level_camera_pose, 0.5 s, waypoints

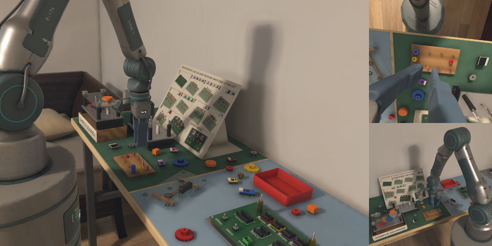R -127 467 1066, 0 100 1, -32 -1 95, 19. Base. Camera 1363, 2 35 94, 100 -5 0
R468617517500600501468499595019 B500500500

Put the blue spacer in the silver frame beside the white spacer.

R466619504500600500461500592019
